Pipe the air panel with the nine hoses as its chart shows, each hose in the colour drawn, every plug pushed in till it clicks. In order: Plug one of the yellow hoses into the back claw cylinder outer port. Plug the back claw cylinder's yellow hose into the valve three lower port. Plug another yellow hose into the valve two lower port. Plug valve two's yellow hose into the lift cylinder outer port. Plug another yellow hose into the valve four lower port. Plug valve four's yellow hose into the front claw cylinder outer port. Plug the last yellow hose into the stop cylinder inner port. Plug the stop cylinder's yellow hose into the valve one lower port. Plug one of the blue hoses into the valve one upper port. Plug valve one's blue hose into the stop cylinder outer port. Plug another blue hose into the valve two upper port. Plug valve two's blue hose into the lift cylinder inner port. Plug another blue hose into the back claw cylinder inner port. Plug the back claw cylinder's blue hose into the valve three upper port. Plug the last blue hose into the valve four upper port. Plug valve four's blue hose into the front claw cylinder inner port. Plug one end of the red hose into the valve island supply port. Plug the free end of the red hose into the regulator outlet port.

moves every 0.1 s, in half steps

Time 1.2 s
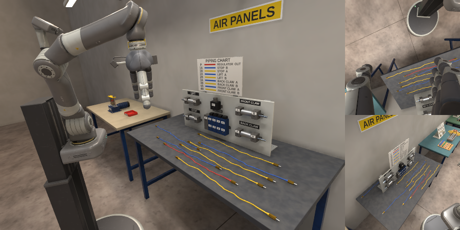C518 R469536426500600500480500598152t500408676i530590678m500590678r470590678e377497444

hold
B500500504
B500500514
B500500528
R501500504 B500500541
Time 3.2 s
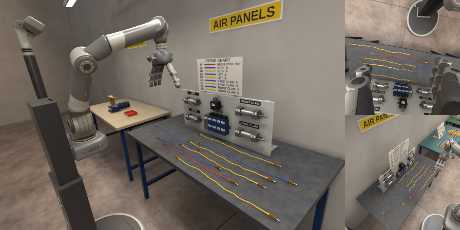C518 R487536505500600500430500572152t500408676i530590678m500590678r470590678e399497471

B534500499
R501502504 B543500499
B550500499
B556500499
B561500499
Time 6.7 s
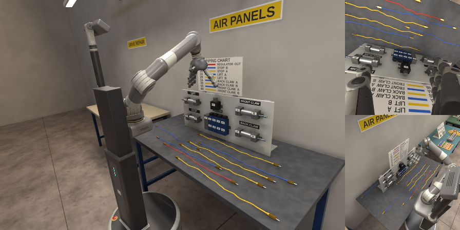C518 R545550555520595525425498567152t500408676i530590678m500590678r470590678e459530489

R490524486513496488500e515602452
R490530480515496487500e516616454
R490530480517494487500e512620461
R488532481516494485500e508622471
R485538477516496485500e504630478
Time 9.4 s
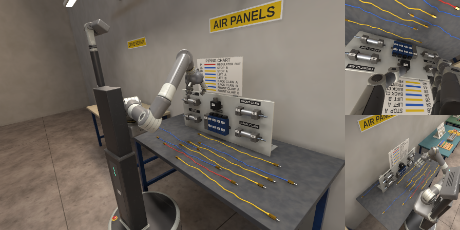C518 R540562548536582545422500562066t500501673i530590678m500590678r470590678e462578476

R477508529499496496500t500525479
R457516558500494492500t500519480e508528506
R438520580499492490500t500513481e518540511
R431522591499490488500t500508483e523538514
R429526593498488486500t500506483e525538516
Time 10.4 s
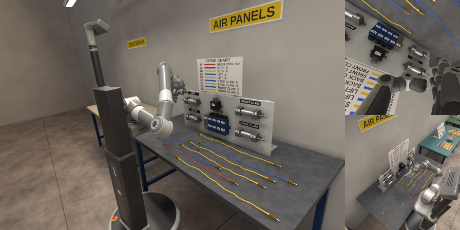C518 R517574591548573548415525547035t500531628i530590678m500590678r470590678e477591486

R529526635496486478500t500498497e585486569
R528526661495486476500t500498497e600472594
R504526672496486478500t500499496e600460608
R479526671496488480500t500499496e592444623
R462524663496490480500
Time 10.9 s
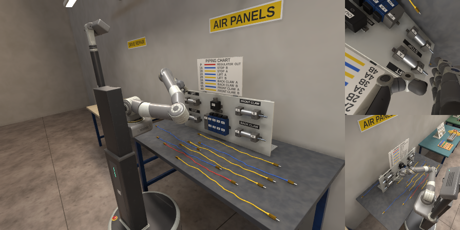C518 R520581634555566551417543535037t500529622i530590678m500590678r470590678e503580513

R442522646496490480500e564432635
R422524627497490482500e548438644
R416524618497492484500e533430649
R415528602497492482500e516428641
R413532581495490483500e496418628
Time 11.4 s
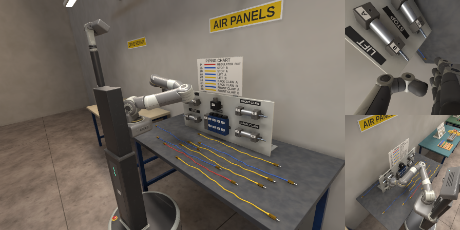C518 R500588669562558553423558527038t500529621i530590678m500590678r470590678e515560553

R413532567495490483500e474396620
R418538553494490481500e454382613
R424546541492490479500e438386610
R436550525491490478500e426394603
R447552511489490478500e415406595
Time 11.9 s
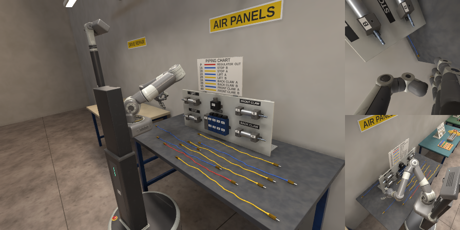C518 R478600683568548555435574517038t500529621i530590678m500590678r470590678e501529586

R460550512490492480500e414426590
R471546521491494482500e415450589
R479546535491494484500e421470587
R487546549492494486500e424486584
R498546565492496486500e432504582
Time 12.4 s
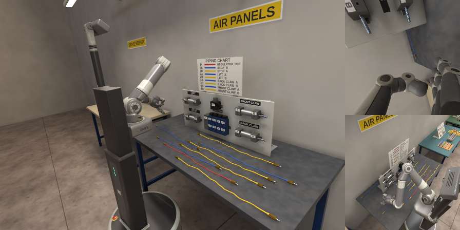C518 R471613691573538557450586507038t500529621i530590678m500590678r470590678e477516612

R512548586492496488500e446522578
R528548602493496490500e463534567
R547544603493496492500e480540552
R563540596e480530539
R578534588498498501500e474518533
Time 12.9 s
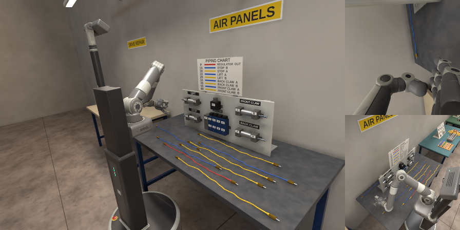C518 R481626717576533556459591502038t500529621i530590678m500590678r470590678e466525631

R586530581e473514529
R593526575e481520526
R596524574e504536522
R596526574e531552514
R593526571e541560511
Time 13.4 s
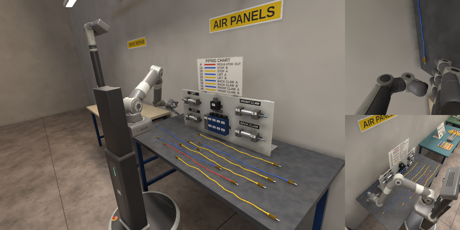C518 R506633740576533556459591501038t500529621i530590678m500590678r470590678e463534639

R586524560e531554512
R573520552e511546518
R556516542
R542512530
R524506512
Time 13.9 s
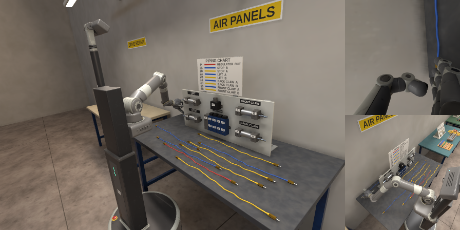C518 R524638754575533557459591501038t500529621i530590678m500590678r470590678e467547643

R511502501
hold
R501502498500500500500
hold
hold
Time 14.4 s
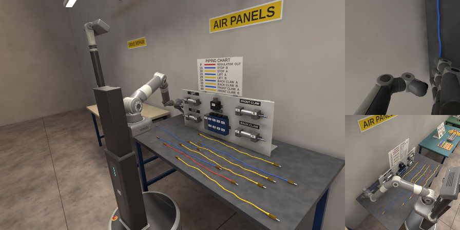C518 R525638754575534557459591501038t500529621i530590678m500590678r470590678e467547643

R518508505
R536520510
R536526508
R521524507502500499500
R509520504
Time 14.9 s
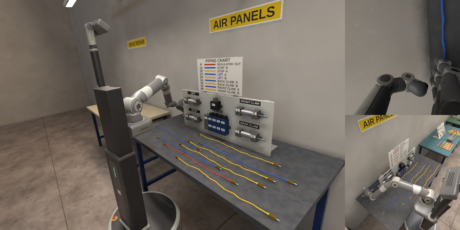C518 R532643756575533557459591502038t500529621i530590678m500590678r470590678e470554644

R504520501e494514508
R502514499e490506507
R499508498e488502508
R499506498
R500504500
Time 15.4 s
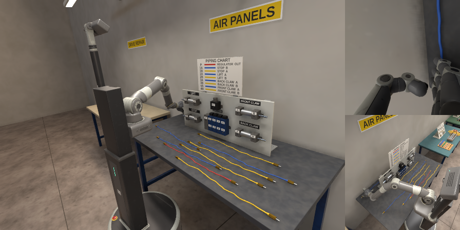C518 R532646756575533557459591502038t500529621i530588679m500590678r470590678e467556646

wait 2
R502504499
R500508500
R494508493
R486506489
R480504483
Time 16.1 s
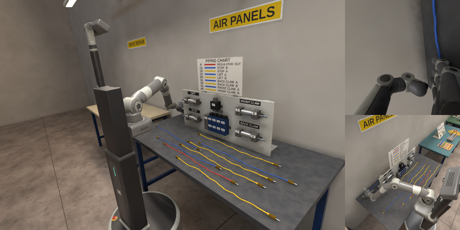C518 R531647755575533557459591502038t500529621i530585680m500590678r470590678e467555646

R472502477
R463502473
R458502469
R452502462e487472498
R448502457
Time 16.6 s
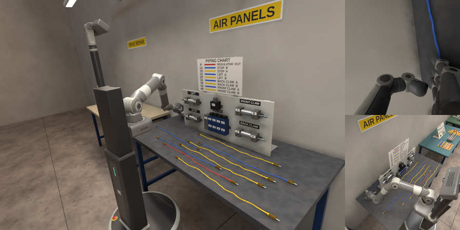C518 R521647747575533557459591502038t500529621i530584680m500590678r470590678e464548645

R447502455e464466504
R449502454e456466506
R447502455
R449502452
R453502451
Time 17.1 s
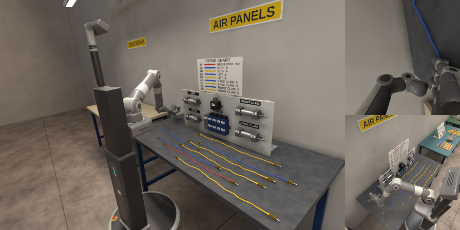C518 R507647734575533557459591502038t500529621i530584680m500590678r470590678e455539646

R451502452
R451502452
R451502454
R457502458e483486499
R463502467e487490499
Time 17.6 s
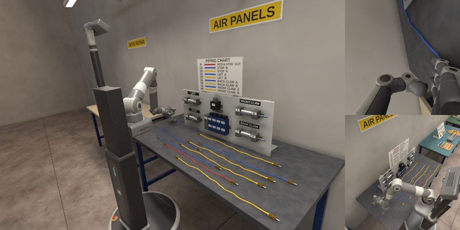C518 R494647722575533557459591502038t500529621i530584680m500590678r470590678e449533645

R478502481e492496500
R491502492
hold
hold
R499500498
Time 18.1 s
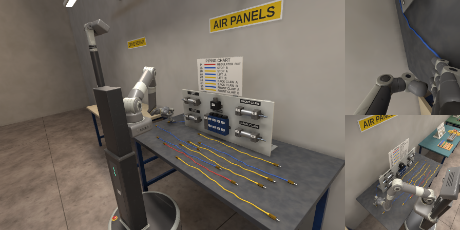C518 R491647720575533557459591502038t500529621i530584680m500590678r470590678e448533645

R500492500e500490500
R500478500e500476500
R500464500e500464500
R499456498e501456498
R500450500e501452496
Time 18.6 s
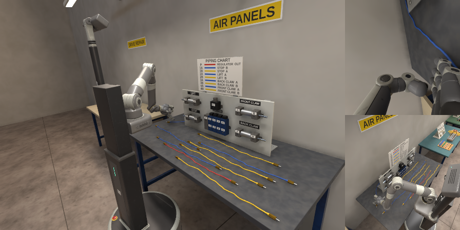C518 R491639719575533557459591502038t500529621i530590678m500590678r470590678e448525645

R500452500e499452496
R500458500e499458498
R500464500e500464500
R500466500e501466502
R500464500e501462502
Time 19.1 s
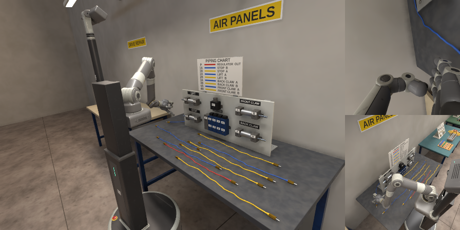C518 R491627720575533557459591502038t500529621i530590678m500590678r470590678e448514644

R500460500e500460500
R500458500e499460498
R500462500e500462500
R502464499e501464502
R502462499e500462500
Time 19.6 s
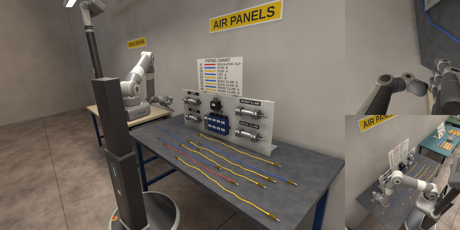C518 R491616720575533557459591502038t500529621i530590678m500590678r470590678e448503644

R499464498e500462500
R499462498e500462500
R500462500e500462500
R500466500e501464502
R500474500e502472506
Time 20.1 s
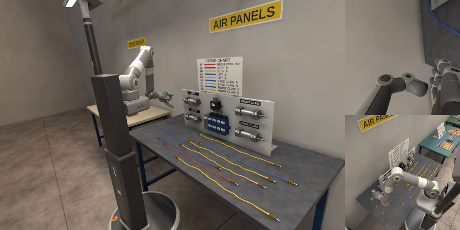C518 R491606719575533557459591502038t500529621i530590678m500590678r470590678e448492645

R500484500e501480504
hold
hold
hold
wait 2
Rt500498504i500502499r500502499
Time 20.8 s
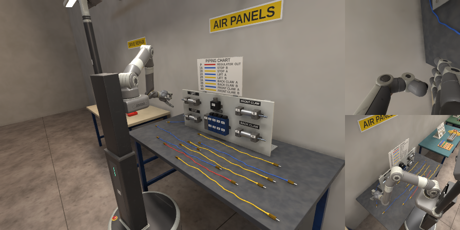C518 R491605719575533557459591502038t500529621i530590678m500590678r470590678e448490645

Rt500485530i500510495r500510495
Rt500446558i500520490r500520490
Rt500397553i500523487r500523487
Rt500399530i500524484r500524484
Rt500429505
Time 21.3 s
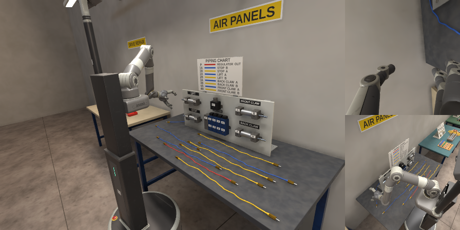C518 R491605719575533557459591502117t500450684i530615665m500590678r470615665e448490645

Rt500457492i500510492r500510492
hold
Rt500488495
R488500489499500502500t500503498m500493500
R466500468494500508500t500510499m500488500
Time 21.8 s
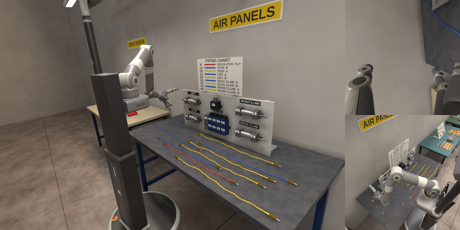C518 R490605719575534557458591501152t500410677i530625657m500588678r470625657e448490645

R443500448487500514500t500510499m500489500
R427502434483500521500t500509499m500490500
R422502425481502526500t500507499m500489499e508442456
R420500423476502532500t500507499m500489499
R418500424473500535500t500507500m500489500
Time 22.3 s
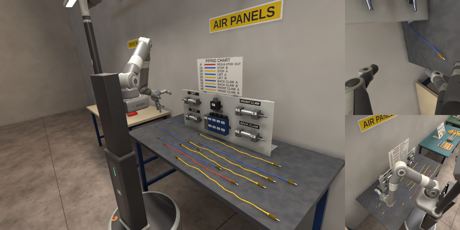C518 R470606700565558549440579487121t500424676i530625657m500569678r470625657e448475635

R418502424471500537500t500507500m500488500
R418502426470502540500t500507500m500487500
R418502426468502541500t500508500m500488500e520456440
R420502425468500541500t500509500m500488499e524466445
R420504425470500540500t500509500m500488494e523474452
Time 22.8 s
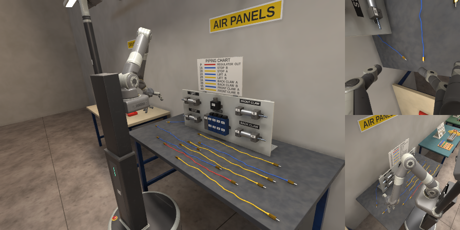C518 R447607679539587529417547470093t500434676i530625657m500551678r470625657e451462619

R419504428472500539500t500509500m500488489e528484461
R416504426471500537500t500510500m500487484e535496471
R421504429475500534500t500510500m500489488e540504480
R424506430477500529500t500510499m500490493e538512489
R432506438482502524500t500511493m500490498
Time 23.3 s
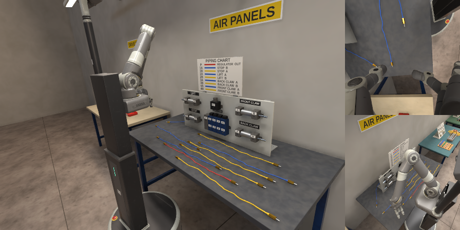C518 R424608658509599507408511463060t500448676i530625657m500531661r470625657e459460612

R443506448487502518500t500512488m500494500
R460502464491500511500t500512484m500495500
R480502483t500512487m500497500
R494502495497500503500t500509493
R500500500499500502500t500507498
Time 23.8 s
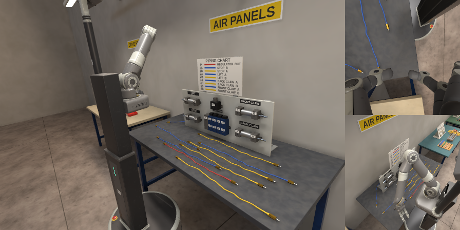C518 R415609650501600500407501463033t500467658i530625657m500523660r470625657e461462612

Rt500505500
Rt500505500
Rm500498499
Rm500499500 B500500499
Rt500502499i500499501m500495498r500499501 B500500495
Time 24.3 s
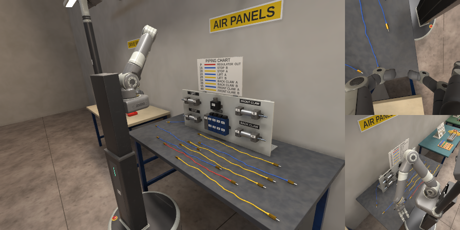C518 R415609650500600500407500463026t500473658i530625657m500522660r470625657e462462612

Rt500506497i500496504m500490495r500496504 B499500488
Rt500501500i500499500m500499500r500499500 B499500481
Rt500501501i500501499m500505502r500501499 B499500475
Rm500507503 B498500469
B497500463
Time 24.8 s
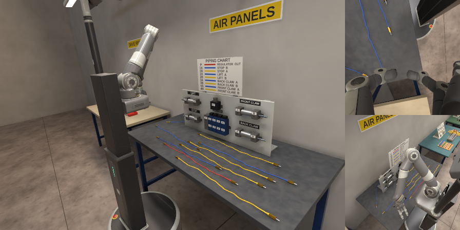C518 R422609649500600500404500471022t500475658i530625657m500521660r470625657e466462607

B497500457
B497500452
R502500499 B497500447
B496500442
B496500437
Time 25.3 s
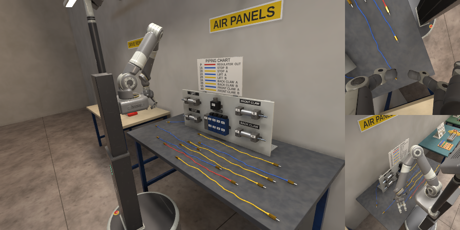C518 R439609644500600500401500490024t500476658i530625657m500522660r470625657e473462594

B496500433
B496500430
R502500499 B495500427
B495500424
B495500421
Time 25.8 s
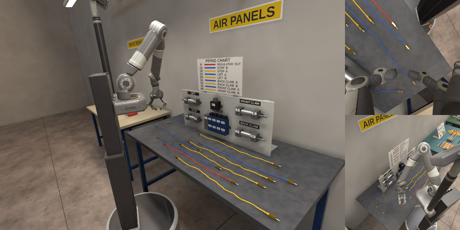C518 R461609631500600500401500517024t500476658i530625657m500522660r470625657e480462573

B495500419
B495500418
B494500417
B494500416
B495500417
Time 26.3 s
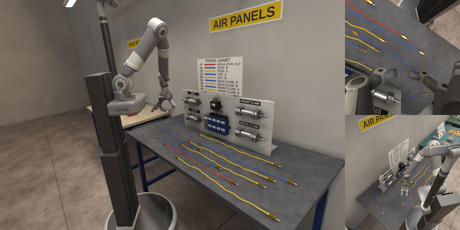C518 R480609609500600500412500547024t500476658i530625657m500522660r470625657e480462548

B495500418
B494500419
B495500420
B495500422
B495500425
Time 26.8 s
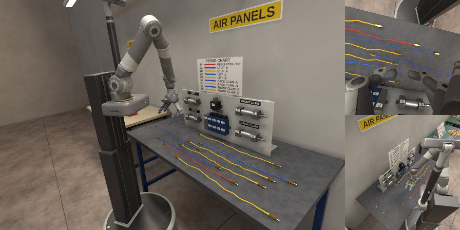C518 R491609583500600500431500572024t500476658i530625657m500522660r470625657e473462525

B495500429
B496500433
B496500436
B496500441
B496500446
